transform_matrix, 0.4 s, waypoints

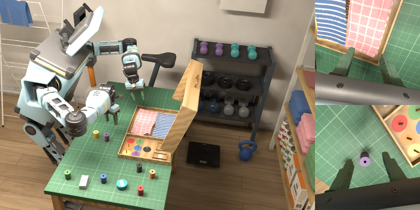R 391 -159 125, 9 0 -100, 90 -43 8, 57. L 501 72 155, 25 1 -97, -97 0 -25, 50. Base. Camera 849 -1573 1280, -11 81 -57, 98 17 4
right matrix: 0.428 0.900 0.086 0.391 0.903 -0.429 0.001 -0.159 0.038 0.077 -0.996 0.125; gripper: 0.057
left matrix: 0.003 -0.968 0.252 0.501 -1.000 -0.002 0.005 0.072 -0.005 -0.252 -0.968 0.155; gripper: 0.050
base: 0.000 0.000 0.000

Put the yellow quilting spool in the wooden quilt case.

right matrix: 0.708 0.706 -0.001 0.299 0.706 -0.708 0.015 -0.179 0.010 -0.012 -1.000 0.087; gripper: 0.054
left matrix: 0.004 -0.968 0.252 0.501 -1.000 -0.002 0.006 0.072 -0.005 -0.252 -0.968 0.155
